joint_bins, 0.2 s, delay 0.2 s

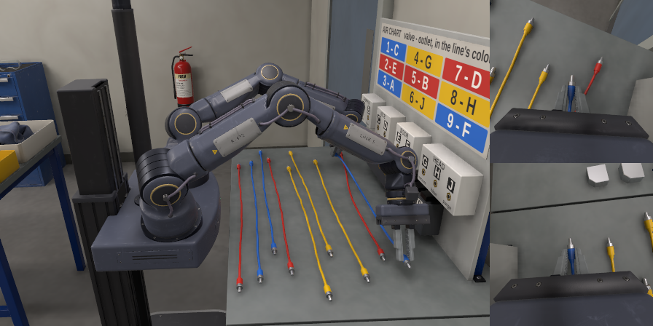R joints -15 65 -28 58 -28 65 107, 628 -287 52, -1 -50 -87, -100 2 0, 14. L joints 16 64 28 55 -74 87 128, 614 361 52, -11 49 -87, 96 29 4, 14. Torso joints 528. Base. Camera 255 -1045 639, 1 92 -40, 100 -2 -3

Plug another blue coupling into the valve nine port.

119 105 128 153 119 118 115 0 131 107 134 155 126 122 113 0 128 128 128 128
